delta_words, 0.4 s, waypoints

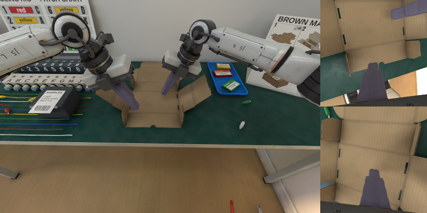R 18 389 428, -40 92 5, 92 40 -1, 0. L -85 346 309, 36 93 3, 93 -36 -1, 0. Base. Head -3 49. Camera 1242, 0 75 66, 100 0 0

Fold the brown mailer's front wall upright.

R left 12 down 17 away 2 tipaway 1 tipleft 2 L right 76 down 51 near 43 tipright 8 B500500500
